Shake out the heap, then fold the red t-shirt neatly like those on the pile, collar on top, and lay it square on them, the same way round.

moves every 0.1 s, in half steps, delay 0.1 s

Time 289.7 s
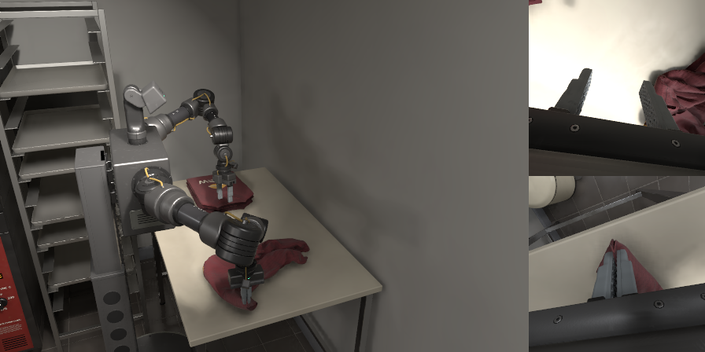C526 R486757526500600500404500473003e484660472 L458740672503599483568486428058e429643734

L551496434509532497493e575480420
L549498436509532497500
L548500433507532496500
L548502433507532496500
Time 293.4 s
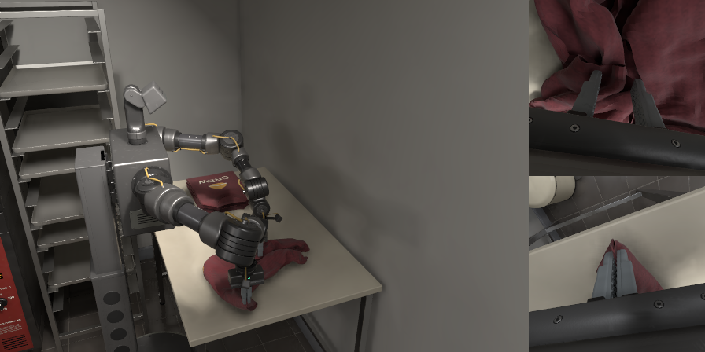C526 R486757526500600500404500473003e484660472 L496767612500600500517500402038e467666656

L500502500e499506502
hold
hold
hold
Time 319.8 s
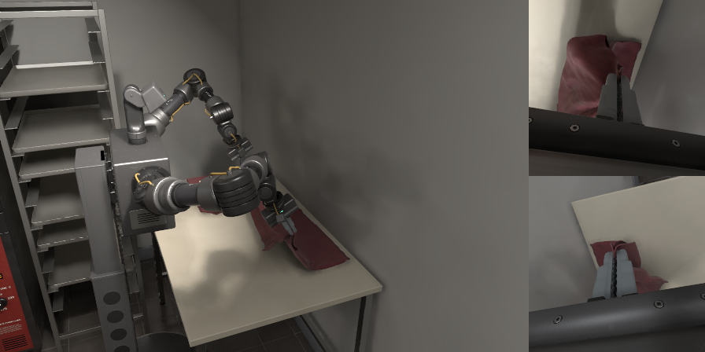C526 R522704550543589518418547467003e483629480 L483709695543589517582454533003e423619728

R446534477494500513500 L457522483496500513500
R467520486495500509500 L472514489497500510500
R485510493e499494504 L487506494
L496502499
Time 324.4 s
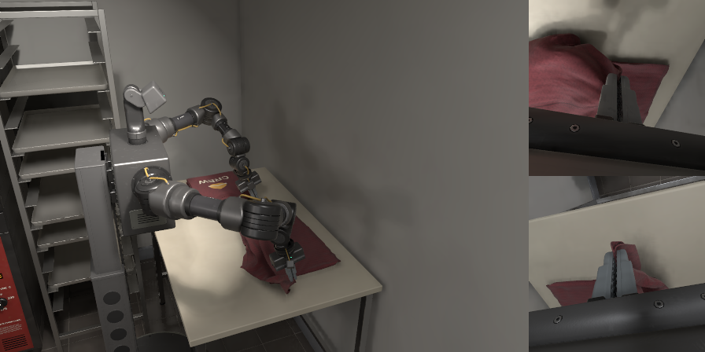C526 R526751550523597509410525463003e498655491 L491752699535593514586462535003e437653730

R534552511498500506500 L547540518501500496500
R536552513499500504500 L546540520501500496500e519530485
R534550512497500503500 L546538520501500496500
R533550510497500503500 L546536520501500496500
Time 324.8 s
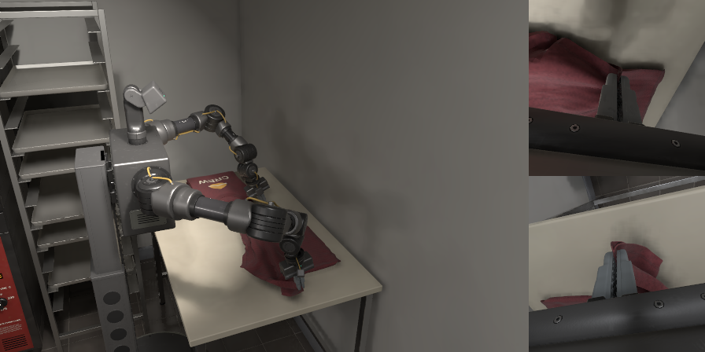C526 R534763552519598508409520463003e502662498 L502761703537592515585460534003e440660727

R525538508499500504500 L535526515501500496500
R517522507 L522514509
R508508502 L509506505
L502500501
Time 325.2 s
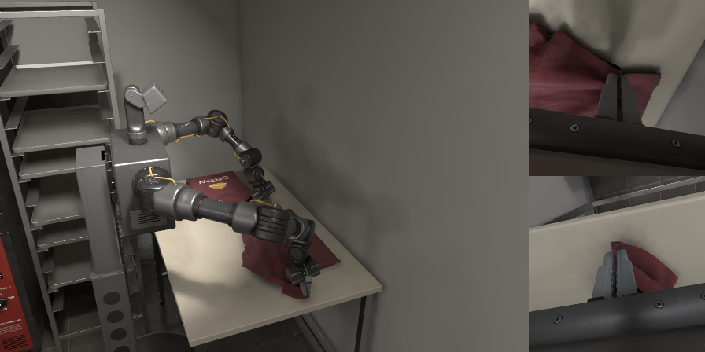C526 R540771554516598507409518462003e504667505 L510767706539591516584458534003e443666724

hold
hold
hold
hold
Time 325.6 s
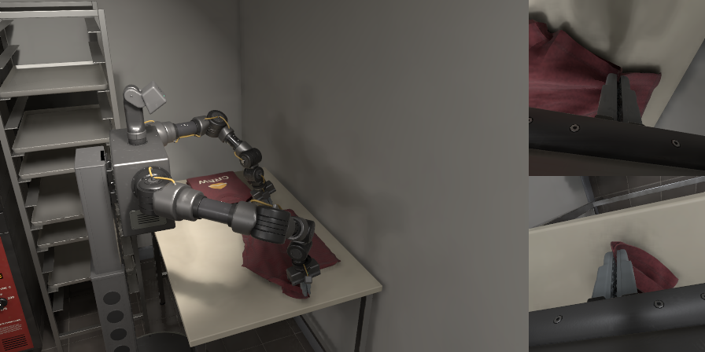C526 R540771554516598507409518463003e505667505 L510767706539591516584458534003e443666724

R500498500499500502515 L500498500500500500515
R500496500499500502527e503490509 L498496499500500500527
R499494502e503490505 L498496499
R498494501 L499496502
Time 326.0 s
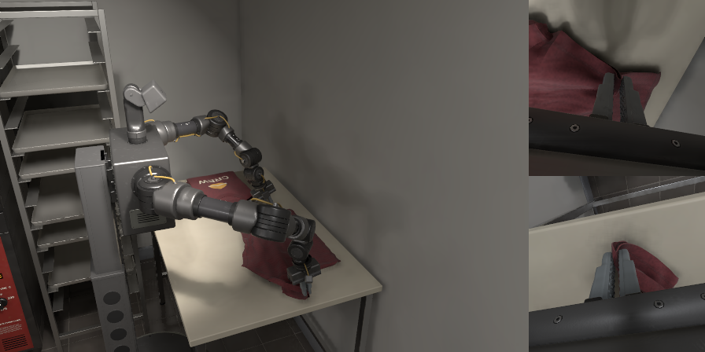C526 R540771554516599507409517462014e505666506 L510766706539591516584458534017e443665724

R496494499 L499494502
R502486501501500498503 L502484501500500500503
R499478498500500500500 L494476505499500502500
R497462497497498503508 L491462508499500504508e494466506
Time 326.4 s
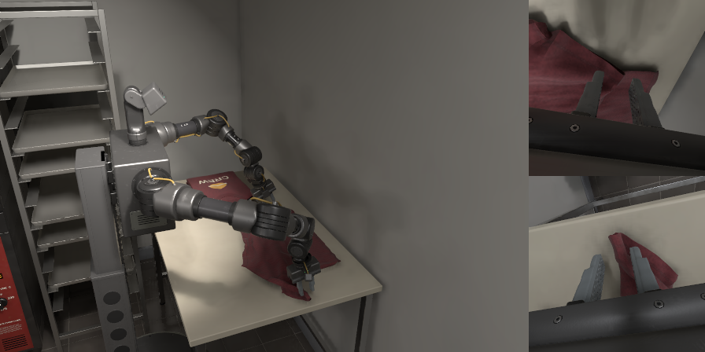C526 R540769554516598507409518463033e505665505 L510765706539591515584458534033e442665725

R490452499496494505500 L480454504497500510500
R483452501496490507500 L467454492493504515500
R467470511495486509500 L454474471491508522500
R452490527495484509503 L448492451492510525504
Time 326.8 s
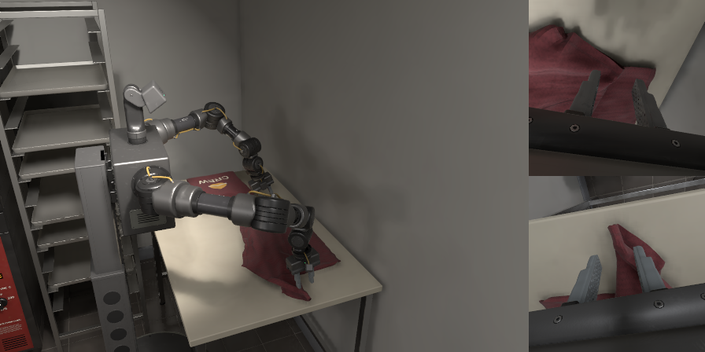C526 R537759554512599505410513457041e504659505 L504755706532594512588466533041e440657727

R443502537495486509500 L448506436493510523500
R441504543496486507500 L448510430494510521500e522496475
R440504545496488505500 L449510428494508519500e523494473
R438504544496490505500 L449510428495508517500
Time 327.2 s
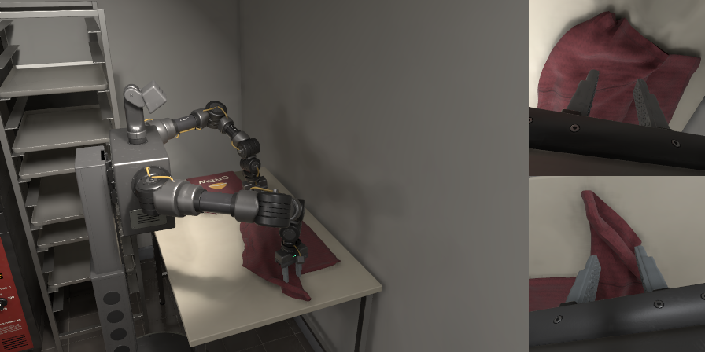C526 R525760562506600503415506447044e506658510 L493756692516599505595483528045e443655724

R440504545496492505500 L449512428495506515500
R442504545498492506504 L453514427496506513503
R440506545498492506500e510500551 L455516428496506513500
R443506541499494504500e508504550 L456516430496506511500
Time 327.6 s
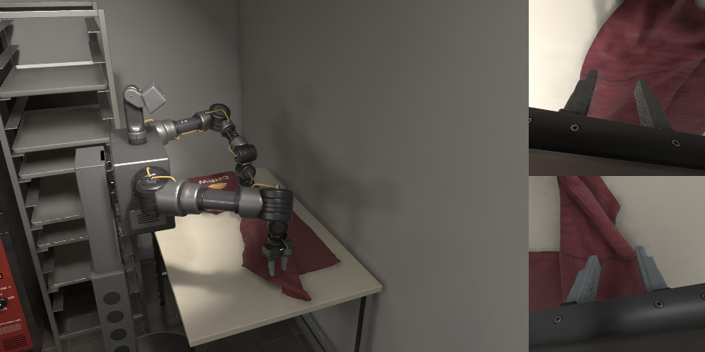C526 R512761572502600501419502442045e509659519 L482759677506600502597494524048e448656718

R457506531499496504500e505506537 L466512446498504508500
R473504519499496502500 L477508466498502506500
R489500509 L492502485
hold
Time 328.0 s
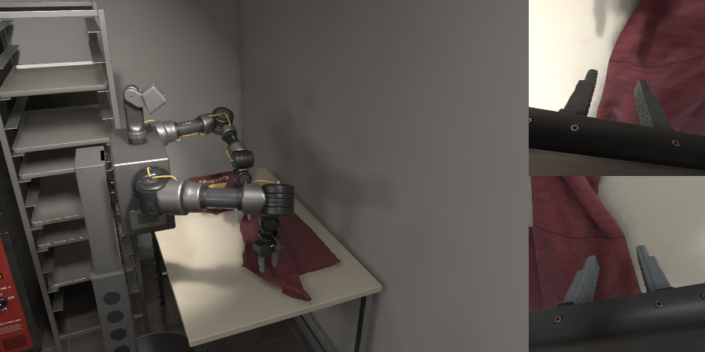C526 R504761578500600500421500439048e510660527 L476762667500600501598500521048e452659712

hold
hold
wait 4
R501510498 L501510498
R501522498 L501522498
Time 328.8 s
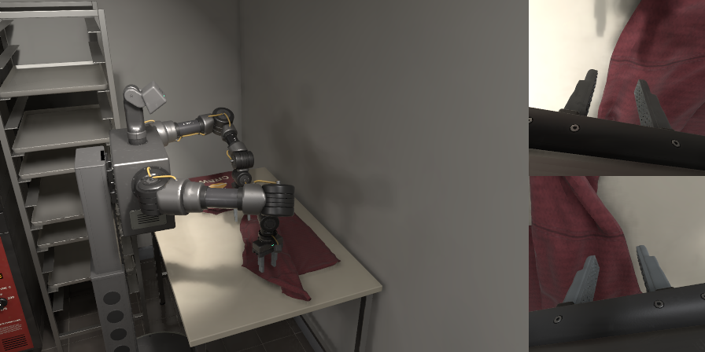C526 R504762578500600500421500439048e510660527 L476762667500600500598500521048e452659712

R501536498 L500536500
R501544498 L502542501
R500546500 L502546501e505532491
R498544499 L500544500e502530494
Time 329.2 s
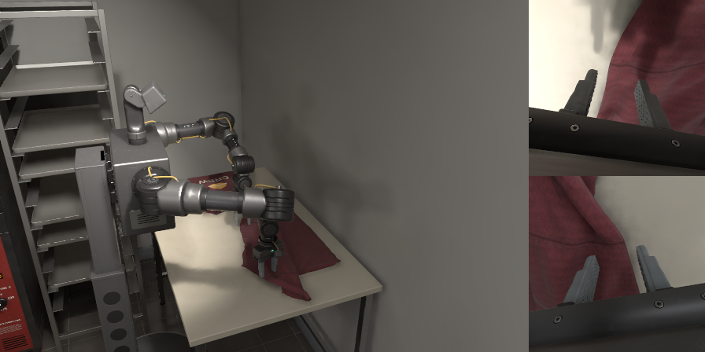C526 R504768578500600500421500439048e510665528 L476768666500600500598500521048e453664711

R499534498 L500534500e502524494
R500522500 L499522502e501514496
hold
R499510498 L500506500
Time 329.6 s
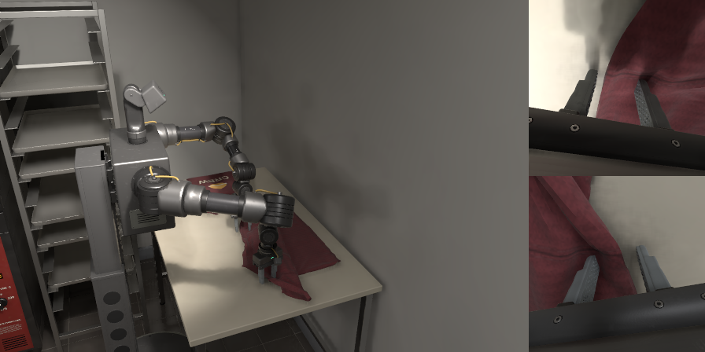C526 R504775578501600500421501439048e510670529 L476775667500600500598500521048e453669709

hold
hold
hold
R502508501497500503490 L502504501499500502491
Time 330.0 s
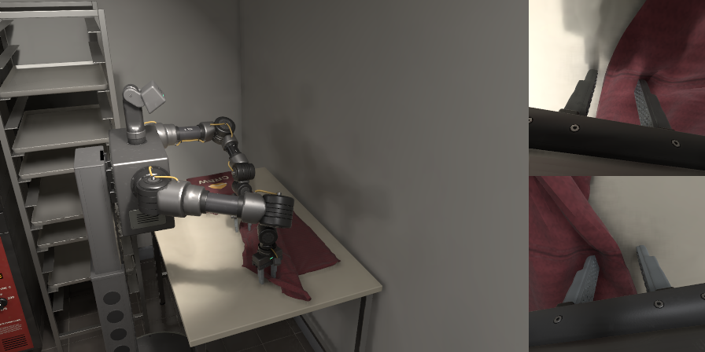C526 R504775578502600501421502439048e510670528 L476776666501600501598499521048e453669709

R504508501497500503481 L506504502499500502481
R505510504 L508506502
R504510501499500504482 L504504501499500504490
R502508501 L504504501
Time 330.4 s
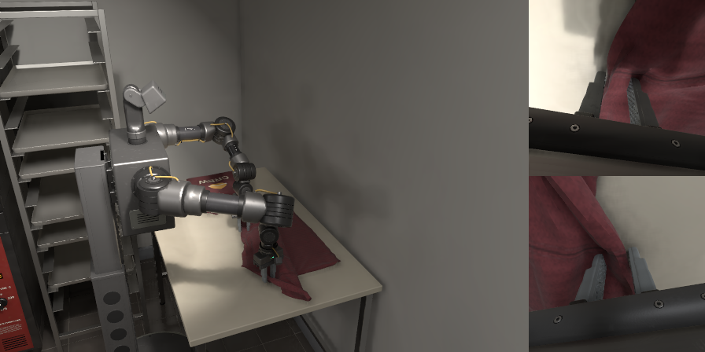C526 R505775579501600501421502439023e510670529 L478775667501600501598499521023e454669709

R502510499497500503490 L504506499499500502490
R504510499 L506506502
R504510499498500501494 L506506502499500502494
R504510501498500501494 L508506502499500502495
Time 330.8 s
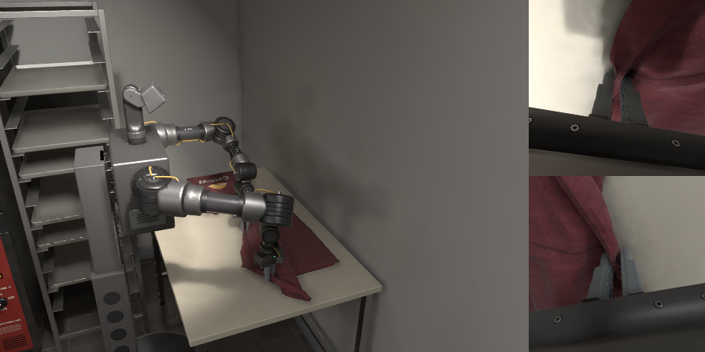C526 R506775579501600501421501439011e510670530 L478775667501600500598499521011e454669709

R504510501 L506506502
R504510499499500502500
hold
L502506501500500500500
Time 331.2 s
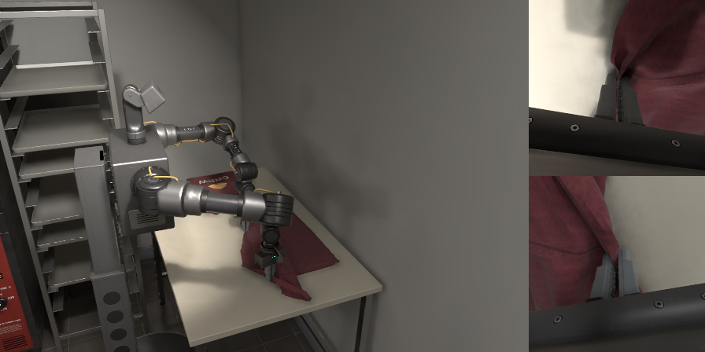C526 R506775580500600501421501439006e510670530 L479775667500600500598500521005e454669709

hold
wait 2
R502506499 L504502501
R502494499e500486506 L504490501e501486498
R502476499e500470506 L502472501e501468498
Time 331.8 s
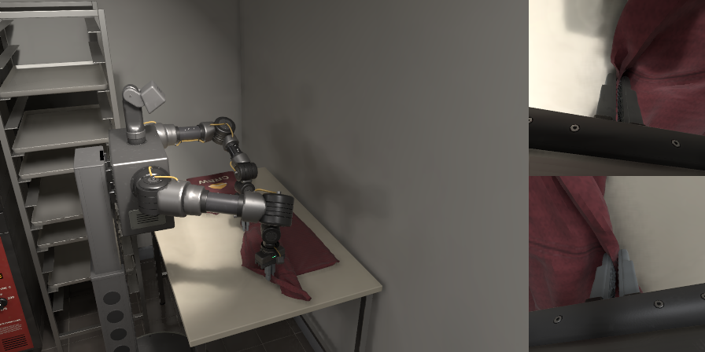C526 R506775580500600501421500439006e510670530 L479775667500600500598499521005e454669709

R502458501e501456504 L500456500e500454500
R498448499e500452500 L498448499e499452502
R498446499e500452500 L498446499e499452502
R498454499e500456500 L498454499e500456500
